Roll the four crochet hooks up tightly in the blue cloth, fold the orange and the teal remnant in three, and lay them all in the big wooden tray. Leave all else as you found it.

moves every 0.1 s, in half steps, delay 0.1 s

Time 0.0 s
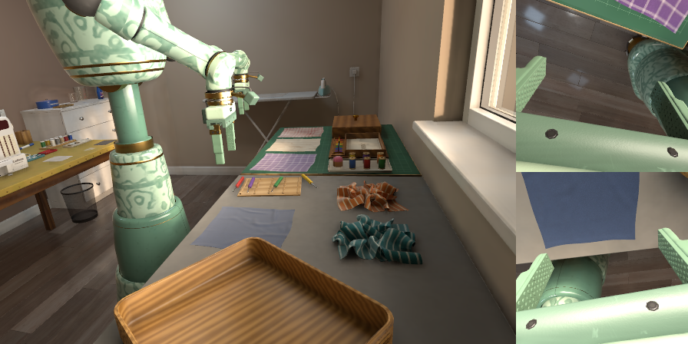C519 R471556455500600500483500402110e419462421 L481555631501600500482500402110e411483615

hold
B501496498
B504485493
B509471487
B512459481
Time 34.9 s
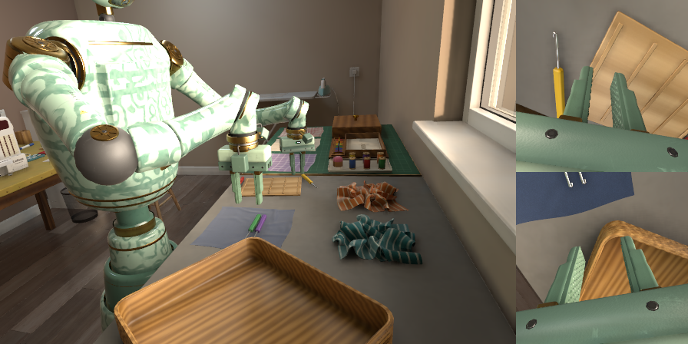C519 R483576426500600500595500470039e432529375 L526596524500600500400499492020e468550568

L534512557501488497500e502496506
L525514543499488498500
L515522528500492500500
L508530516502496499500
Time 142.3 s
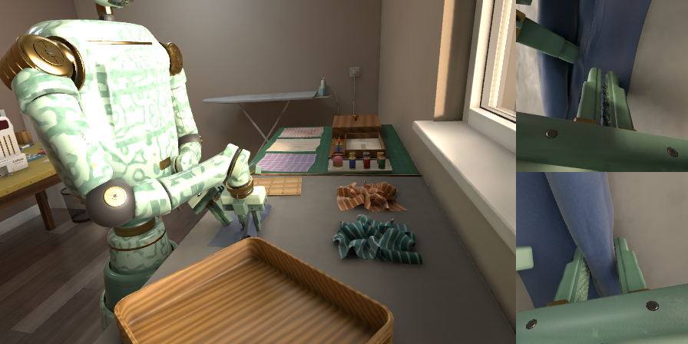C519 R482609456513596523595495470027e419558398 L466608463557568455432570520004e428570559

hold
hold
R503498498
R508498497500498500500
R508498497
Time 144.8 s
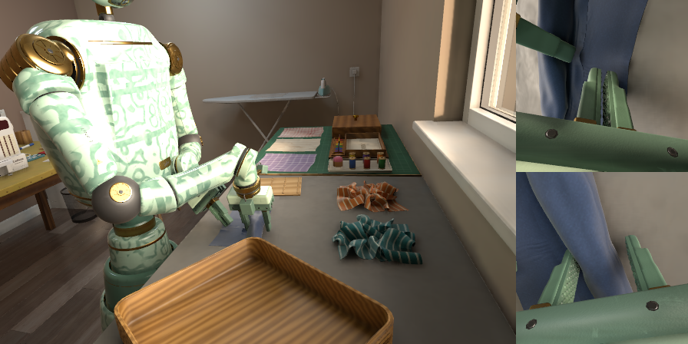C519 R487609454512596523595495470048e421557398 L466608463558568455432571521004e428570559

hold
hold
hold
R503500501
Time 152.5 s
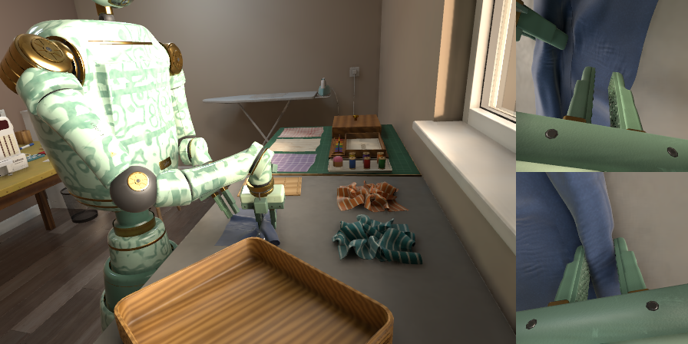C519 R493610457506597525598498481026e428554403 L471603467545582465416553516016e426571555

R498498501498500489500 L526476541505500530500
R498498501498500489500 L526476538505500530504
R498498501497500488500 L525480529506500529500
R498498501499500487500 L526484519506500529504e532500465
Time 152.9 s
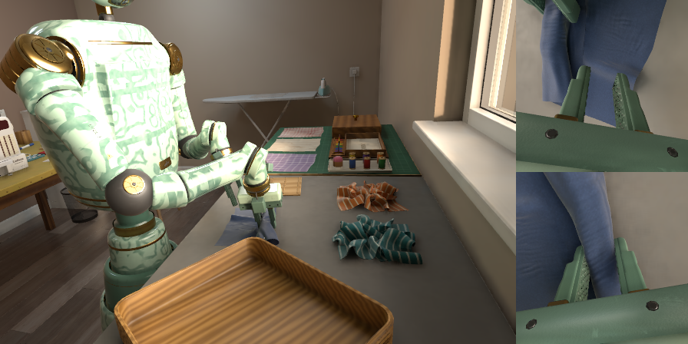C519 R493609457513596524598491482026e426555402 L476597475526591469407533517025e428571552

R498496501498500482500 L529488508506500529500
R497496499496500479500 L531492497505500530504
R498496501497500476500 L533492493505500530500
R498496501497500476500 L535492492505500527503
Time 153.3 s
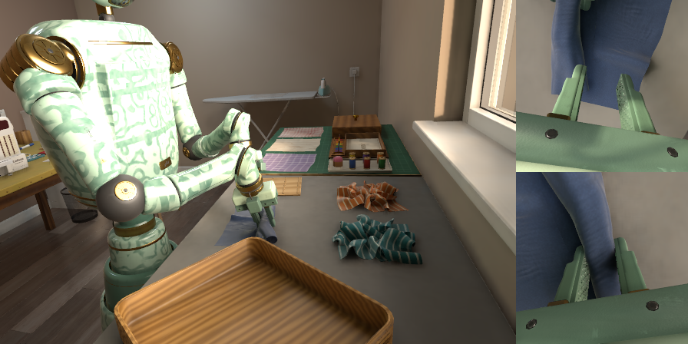C519 R493609457525594522596478483026e422557400 L482595477506596473402511518033e436571543

R498496501497500476500 L535492492505500527500e570476477
R497496502494500475500 L535494495505500530504e582468495
R496496500494500475500 L528494496505500530500e582464507
R496496500497500476500 L521496496504500528500e575462510
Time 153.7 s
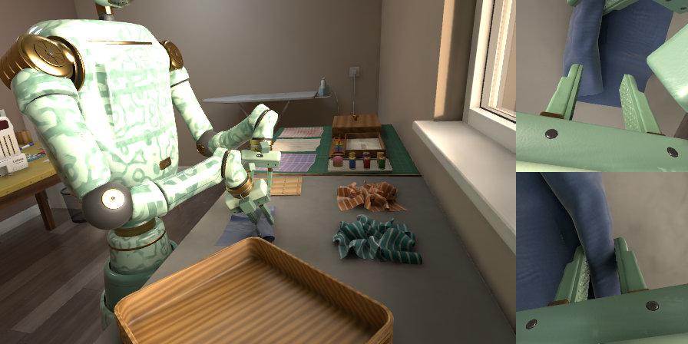C519 R492608457542589519591461484026e416559398 L490594476484596477402489518040e451566537

R496496500497500476500 L511498495505500527500e565462506
R497496502497498476500 L506500494506498529505e554464499
R497496502497498476500 L504502491505498530500e543468485
R496496500497500476500 L503504486504500528500
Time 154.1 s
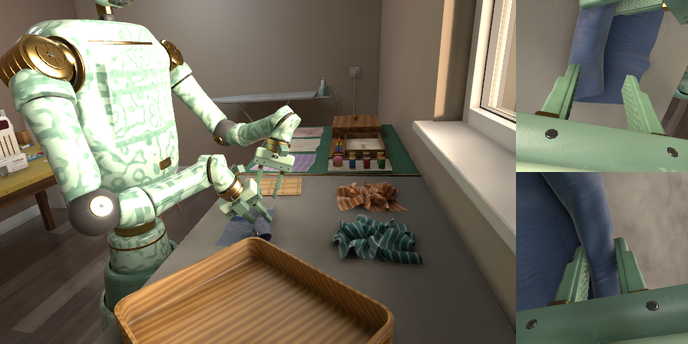C519 R491607457557581516582445485026e409562396 L493593475464591481407467517045e466557538

R496498500496500474500 L500508481504500528500
R496498500495500477500 L496512479504500528504
R497498499496500479500 L494512480503500524500
R498498501497500483500 L495510482503500519500
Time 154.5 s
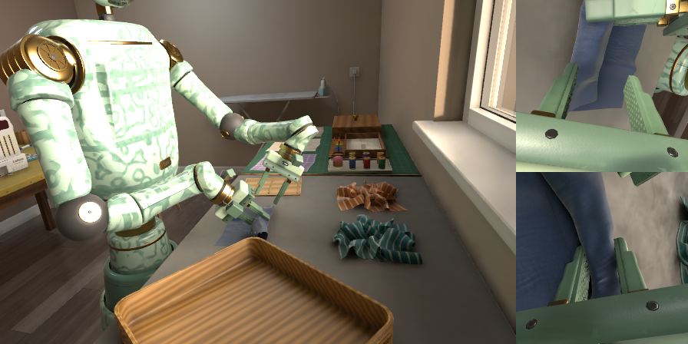C519 R491606457570570514571431488026e403563396 L493595471445582484417446515049e472551530

R497498499497500488500 L496508486502500515500
R498500501498500489500 L496506490502500511500
R498500501
L499500498501500502500
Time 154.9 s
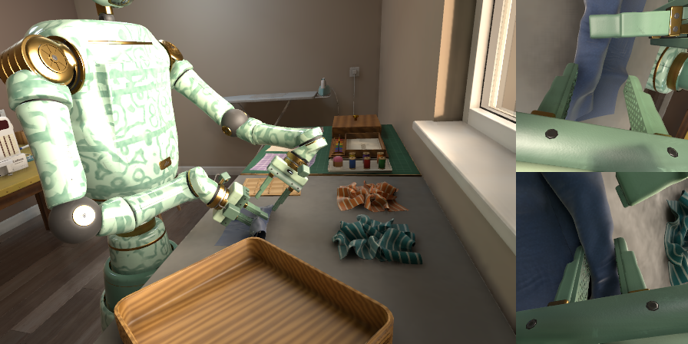C519 R490606457577563513564424489026e400564396 L493597468435574485424436514049e474547523

hold
hold
hold
hold
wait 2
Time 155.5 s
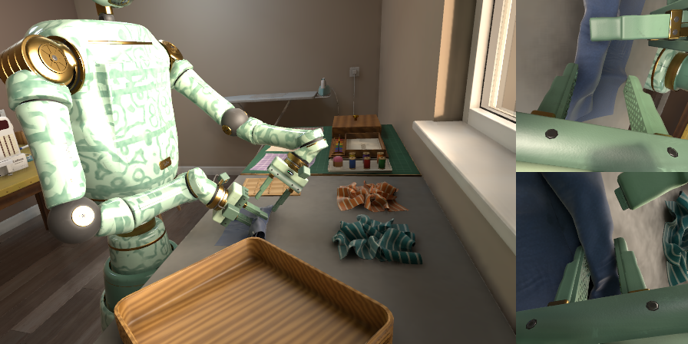C519 R490606457578562512563423489026e400564396 L493597468434574486425435514049e474547522

L499504498
L498510497
L497516495
L493520493
L491518494
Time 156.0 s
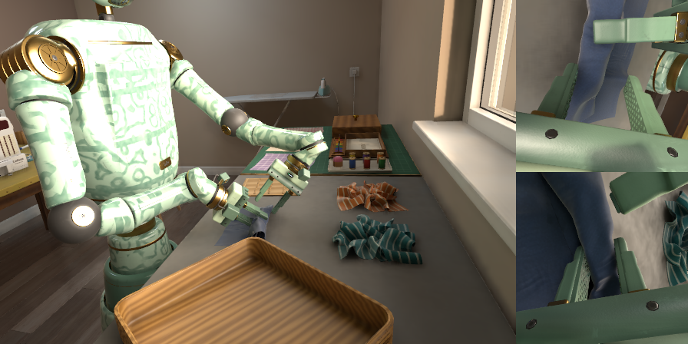C519 R490606457577562512563423489026e400564396 L492600467434574486425435514049e474547520

L491516496501500497500
L490512499
L488508500500500500497
L487506501500498500496
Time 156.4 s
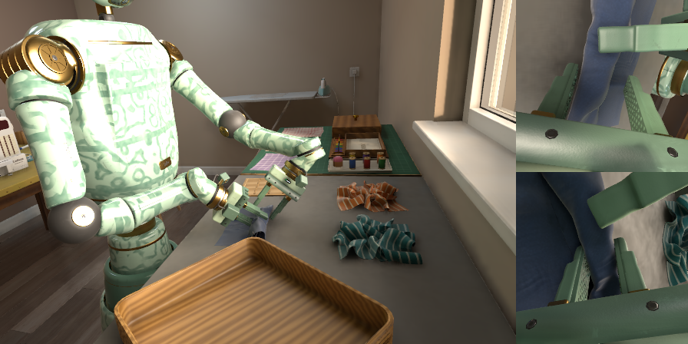C519 R490606457577562512563423489026e400564396 L490603466435574486424436514049e472548520

L487504501
L489502502
L492500503
hold
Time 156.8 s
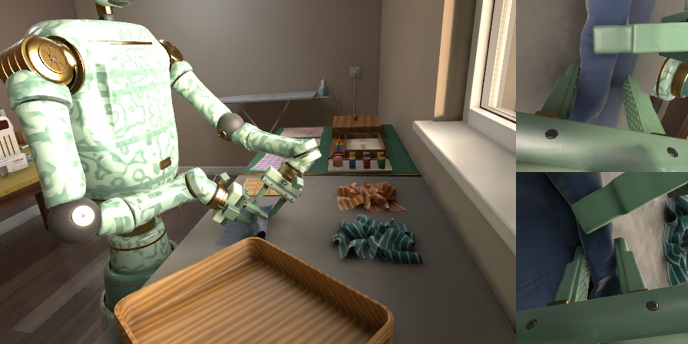C519 R490606458577562512563423489026e400564396 L488604466435575485424436513045e470550522

hold
hold
L497500499500502500497
L500500500500502500496
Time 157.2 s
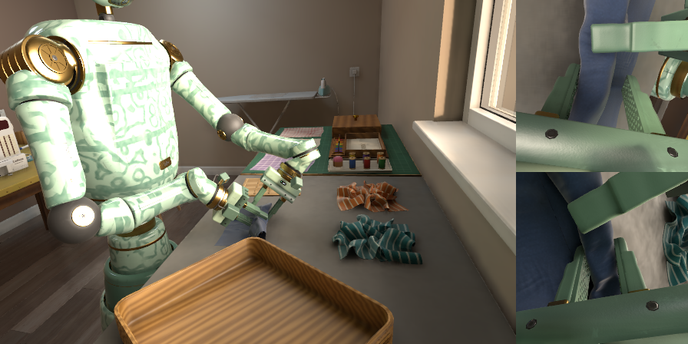C519 R490606458577562513563423489026e400564396 L487604466435574485424436513045e470551522

L502502499
L502502499498500501497
L502502499
L503502501500500500497
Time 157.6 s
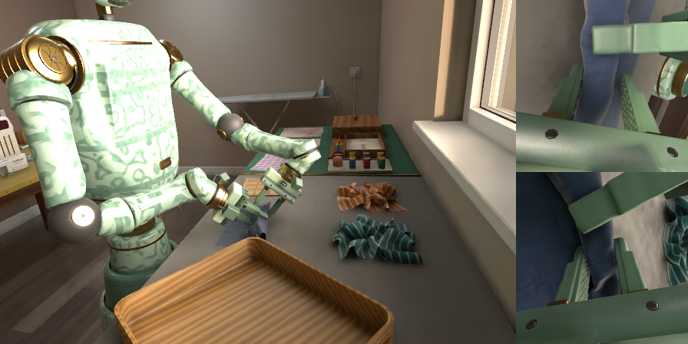C519 R490606458577562512563423489026e400564396 L488605466435574485424436514038e470550521

L503502501
L502502499501500502497
L502502499
L502502499500500500497
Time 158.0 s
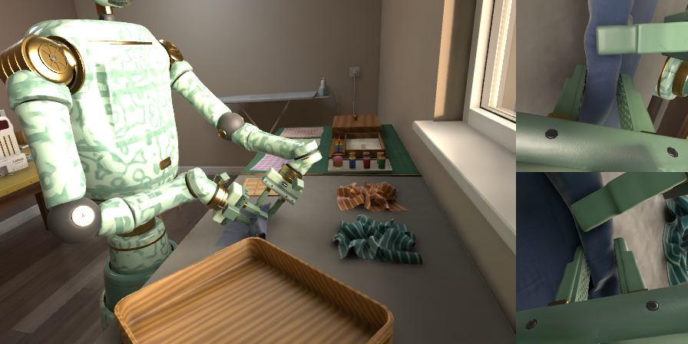C519 R490606458577562512563423489026e400564396 L488605466434574486425436514032e471549520

hold
L500500500500500500497
hold
L500498500
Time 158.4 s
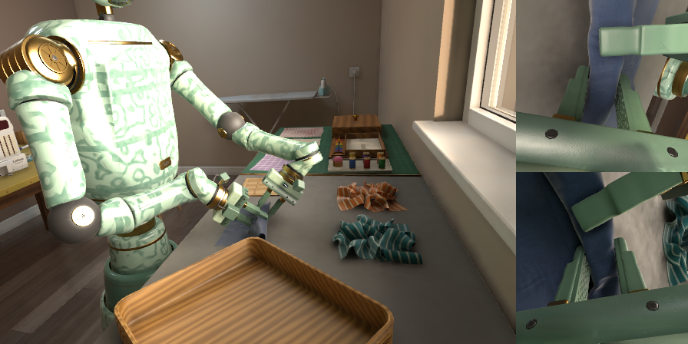C519 R490606457578562512563423489026e400564397 L488606466434574486425435514027e471549519

R500500500 L500500500
hold
L500498500500500500496
L500498500500502500509
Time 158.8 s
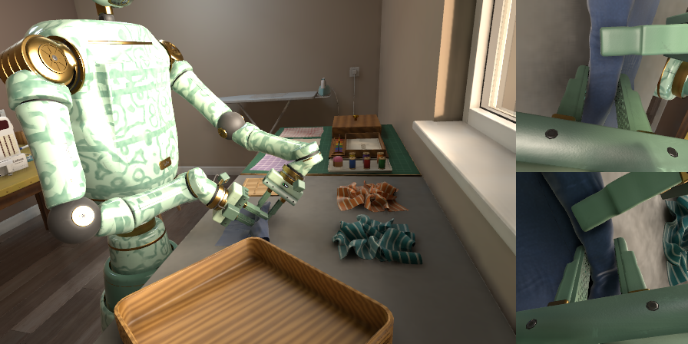C519 R490606457577562512563423489026e400564396 L489606466434574486425435513028e471549519

hold
L500498500498500501497
L498500501
hold
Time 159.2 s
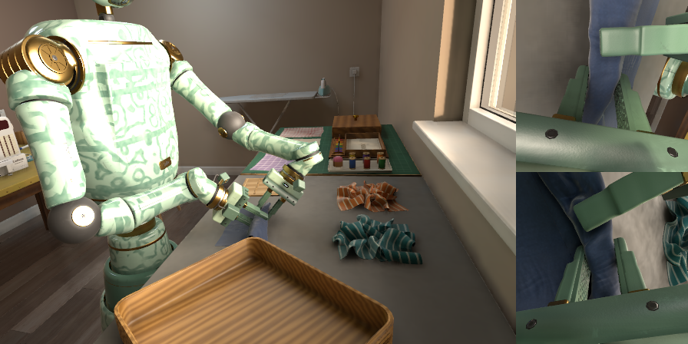C519 R490606457577562512563423489027e400564396 L489606466434574486425435513026e471549519

hold
hold
hold
hold
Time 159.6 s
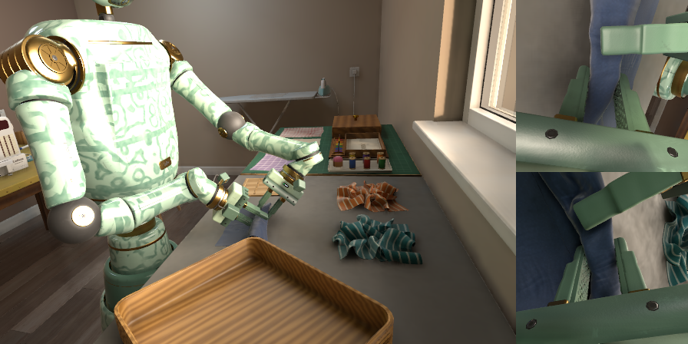C519 R490606457577562512563423489026e400564396 L489606466434573485425435513025e471549519

hold
hold
hold
hold
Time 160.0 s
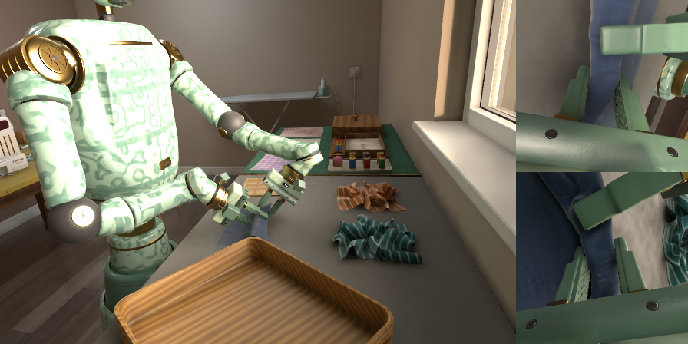C519 R490606457577562512563423489026e400564396 L489606466434573485425435513025e471549519

hold
hold
hold
hold
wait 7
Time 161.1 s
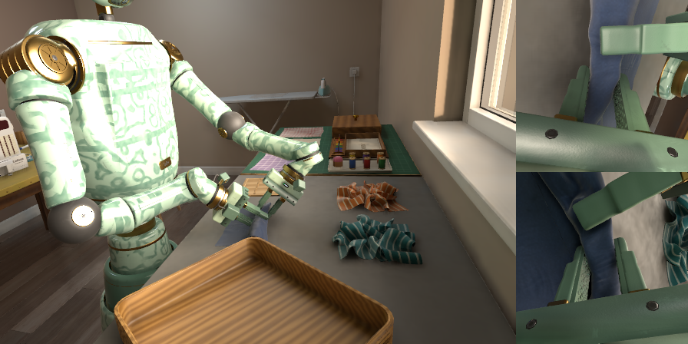C519 R490606457577562512563423489026e400564396 L489606466434573485425435513025e471549519

hold
hold
hold
hold
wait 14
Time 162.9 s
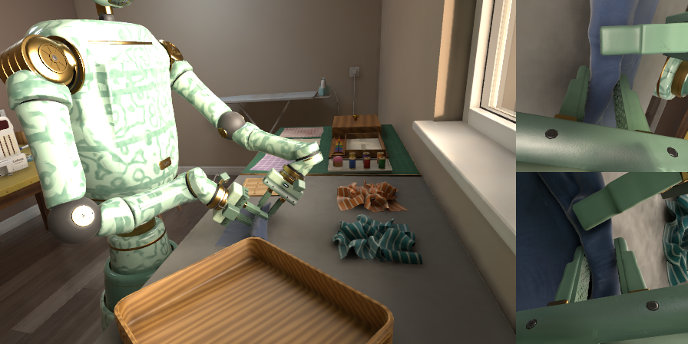C519 R490606457577562512563423489026e400564396 L489606466434573485425435513025e471549519

hold
hold
hold
hold
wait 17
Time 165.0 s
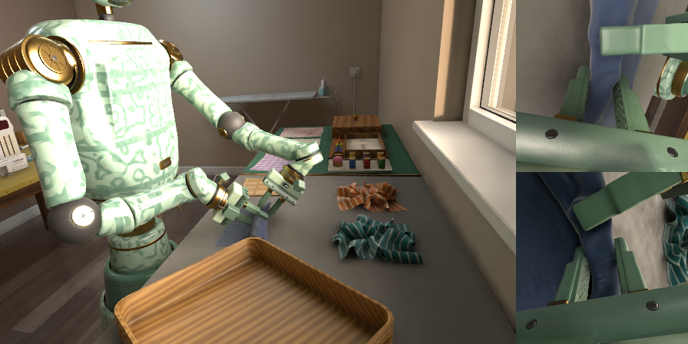C519 R490606457577562512563423489026e400564396 L489606466434573485425435513025e471549519

hold
hold
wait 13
L499494498499502498511
L499492498499500498515
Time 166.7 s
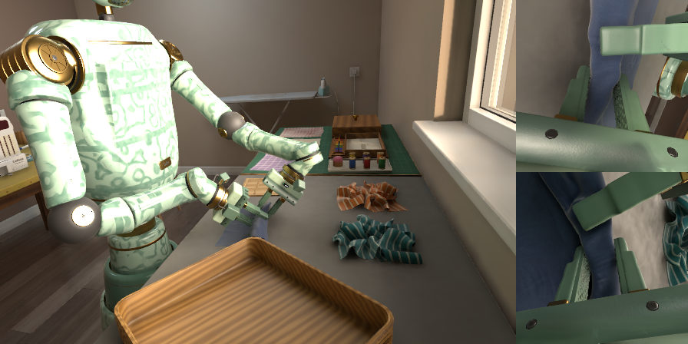C519 R490606457577562512563423489026e400564396 L489606466434573485425435513025e471549519

L499494498499500498500
L498496497
L497498492
L496500490
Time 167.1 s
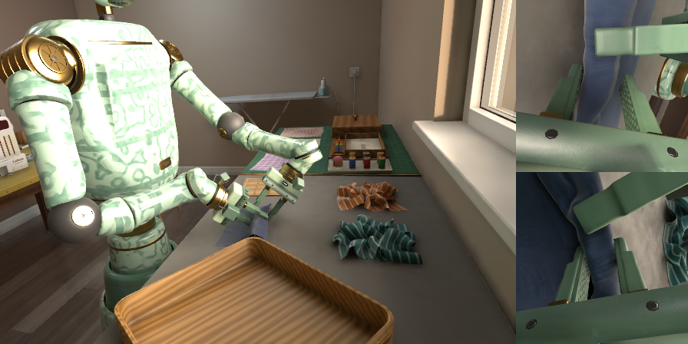C519 R490606457577562512563423489026e400564396 L488605466434574485425436514040e471549520

L496500490
L497500492500500500497
L497502495
L496504498500500500497
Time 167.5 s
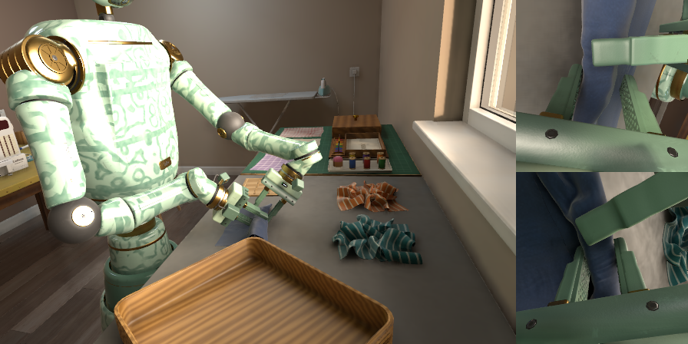C519 R490606457577562512563423489026e400564396 L488605464434574485425436514037e471549518

L499506498
L502504499500500500497
L503502501
L501502502500500500497
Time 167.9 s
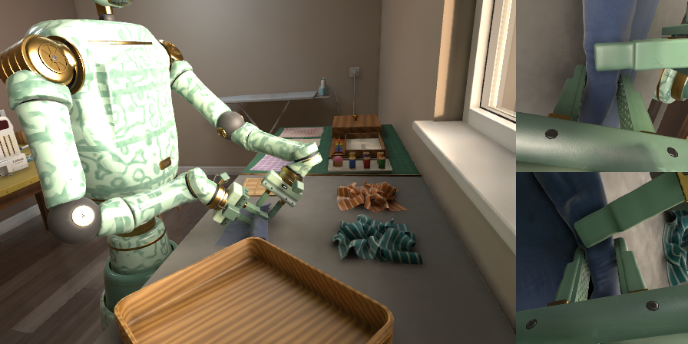C519 R490606457577562512563423489026e400564396 L488606463434574485425436514032e471548517

L498500501
L498500501500500500497
hold
hold
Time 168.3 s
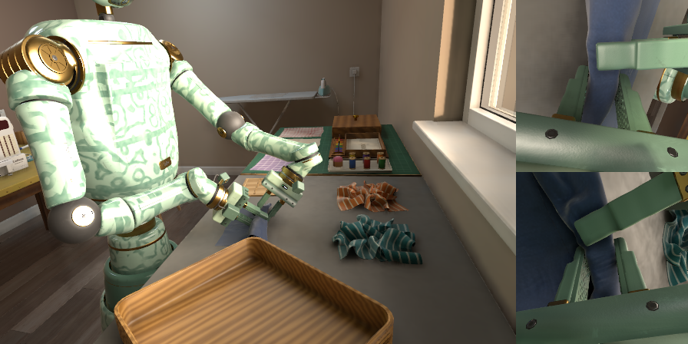C519 R490606457577562512563423489026e400564396 L488606463434574485425436514028e471548517

hold
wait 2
R500496500500500500510
R499494498
R494498499
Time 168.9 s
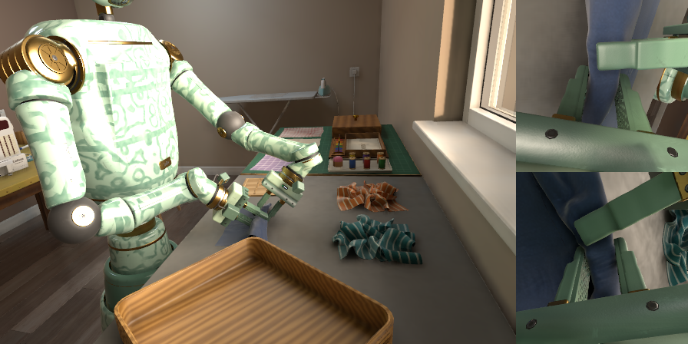C519 R491605457578561512563423489035e400564396 L488606463434574485425436514027e471548517

R497496499501500502505 L500498500499500498497
R497494499 L500498500499500498496
R494494499500500500506 L500500500500500500509
R492490498
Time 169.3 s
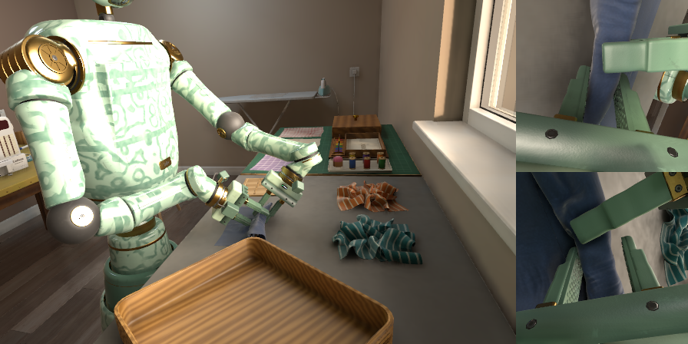C519 R490604457577562513563424489041e399564396 L488606463435574485424436514026e470549518

R486490497500502500506 L500498500500500500497
R479490497 L500498500500500500496
R476488496500500500500 L498500501500500500509
R484490489502500506500 L499500498498500494500
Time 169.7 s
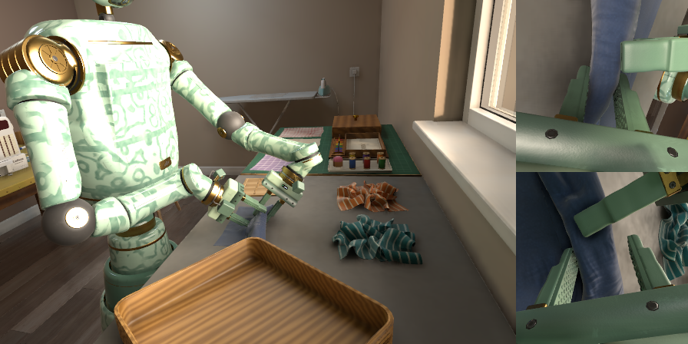C519 R487602457577562512563423488053e397564395 L488606463434574485425436514025e471548517

R491490486503500512500 L500502500498500489500
R494486480503500519500 L498502501497500483500
R491484475504500526500 L498502501496500479500
R490482473505500527500 L498502501497500476500
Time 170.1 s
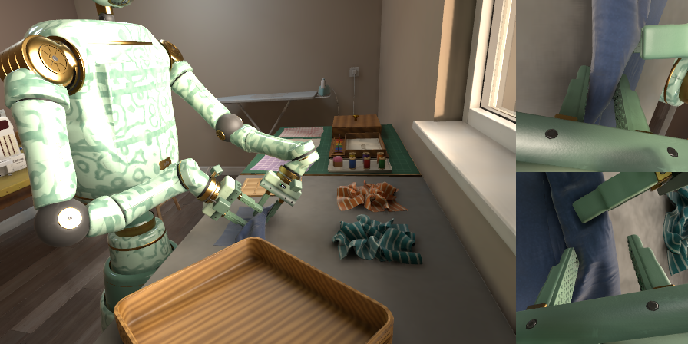C519 R484600453572568513570429487053e397563391 L488606463440578484420442515025e469551521

R490484476504500528500 L497504499497498476500
R492486479504500528500 L498504501495500477500
R493488485505500527500 L500502500495500477500
R492490491505500527500 L500502500496500474500
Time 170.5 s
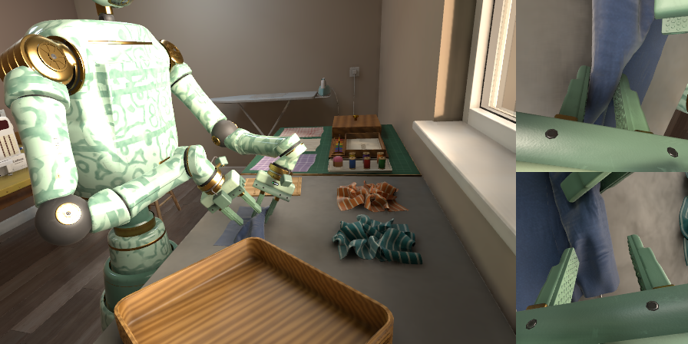C519 R482596448556581516583446485052e401559387 L488607463455587481411458516025e464557527

R494492494504500528500 L497504499496500474500
R499492498505500530500 L498504501496500474500
R503492501505500530500 L501504502496500474500
R504494500504500528500 L498506501496500474500
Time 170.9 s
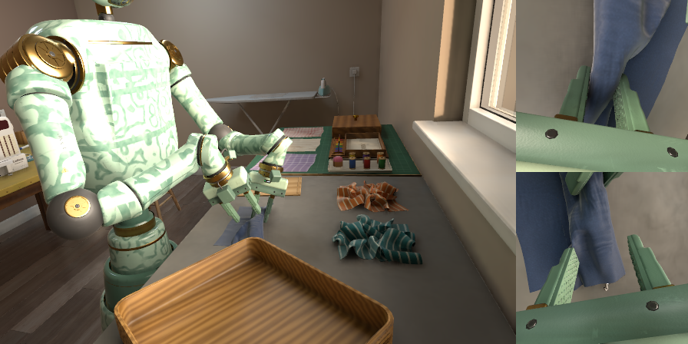C519 R481595447538590520592465484052e408557387 L488607463472594478404476517025e459561533

R509494499505502527500 L498510501496500474500
R511494498505502527500 L498512501496500474500
R512496497505500527500 L499512503497500473500
R513498499504500528500 L499514503496500472500e468516520
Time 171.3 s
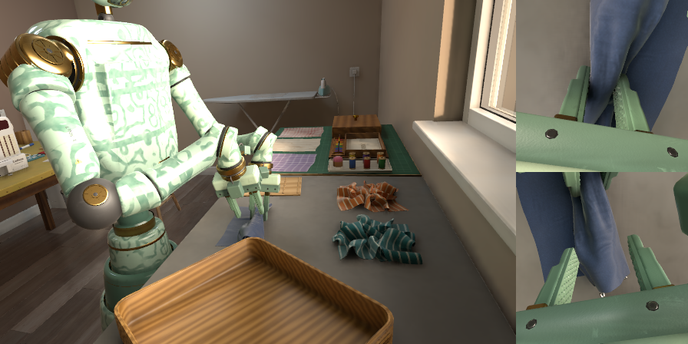C519 R483593447519595523597485482052e417553388 L487607463490596475402495518025e454564537

R512498500505500530500 L501516502496500472500
R502500499500500500500 L504500500500500500500
L498500494502500496497
R493500500499500491500 L497500502502500496509
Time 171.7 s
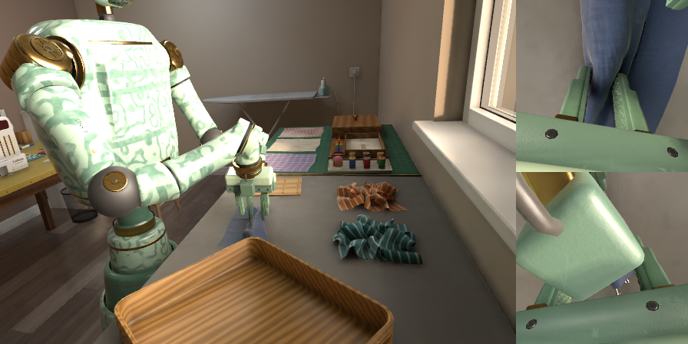C519 R485593447505597525598499482052e424550390 L487607463497596472402502518025e452565539

L496496498500500500509
hold
L502498499500500500497
L500498500500500500509
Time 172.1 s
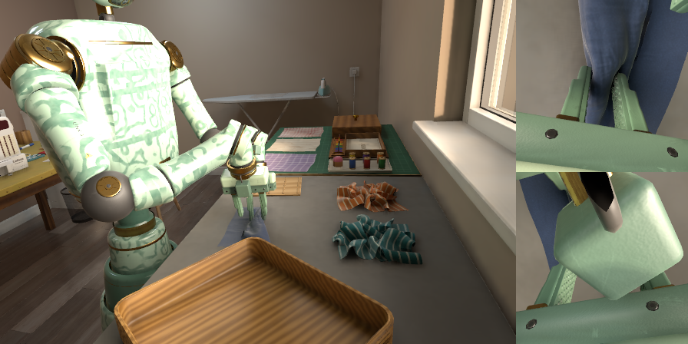C519 R484593446509597525598495482052e422551389 L487607463498596473402503518023e452565539

hold
hold
hold
hold
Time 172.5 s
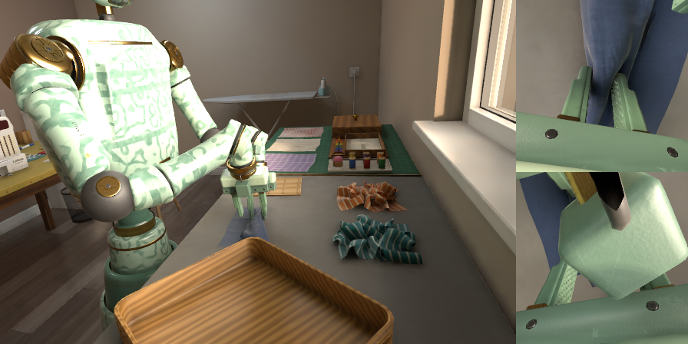C519 R484593446509596525598495482052e422551389 L487607463498596473402503518022e452565539

R499500498498500501497 L498488501
R497500495494500502496 L499476503500500500508
R494500494492500503500 L502466506
R492500491490500504497 L501464509502500499504
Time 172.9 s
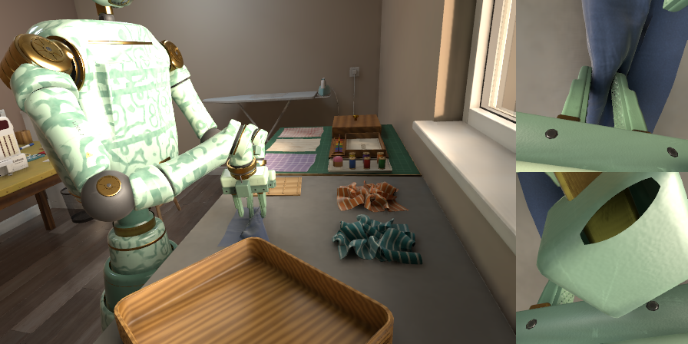C519 R484593446509597523598495482048e422551389 L487604463498596473402503518028e452565540

R489500490489500505500 L500476514509498499500
R488500489489500505497 L500490519513498499500
R486502490489500505500 L497498525516500499500
R485504488486500504497 L494500535516500499500
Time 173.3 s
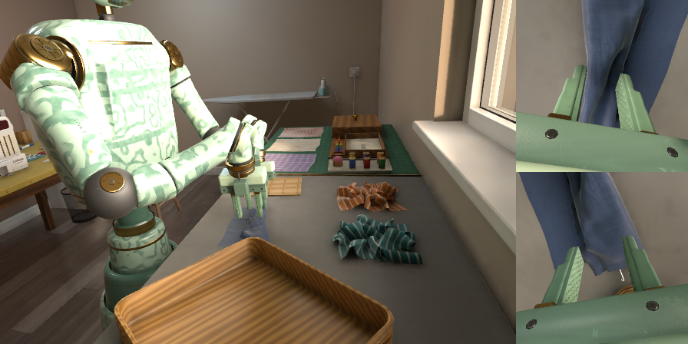C519 R482594444506599515598497483042e424549389 L487599466499598478402503517032e454564540

R484504489486500504500 L490500544519500500500
R484504489489500505497 L488500548519500500500
R484504489489502505500 L487500546516500499500e495502518
R485504491490500504497 L487500544514500500500
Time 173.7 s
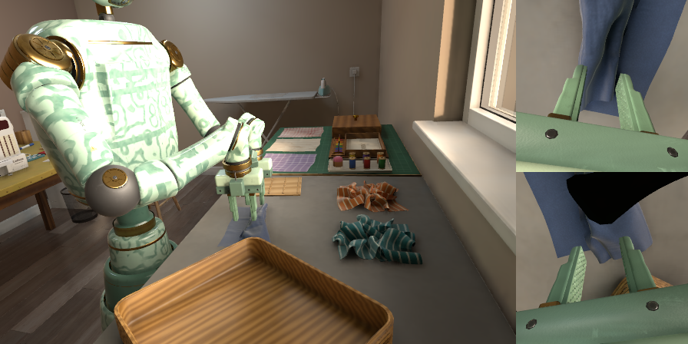C519 R478595441502600506598499483036e425548388 L485599475500600491402501517032e455564542

R489502493492500503500 L491498534512500500500
R491502494 L494500525507500500500
R496500498498500501500 L497500514
R497500499
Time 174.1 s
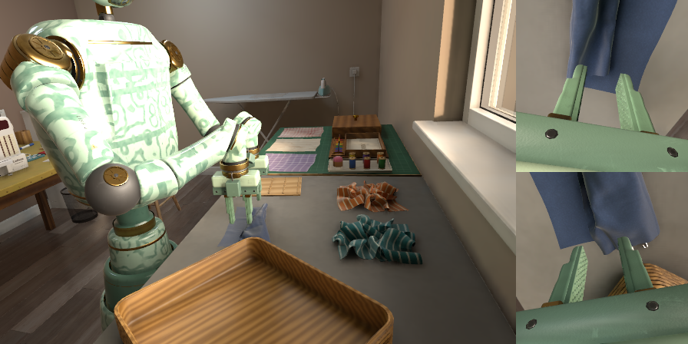C519 R476595440501600500598499482033e425547387 L483599482500600499402500517032e455564546

hold
L500500500
R500500500500500500497
R498506497500498500496 L500504500
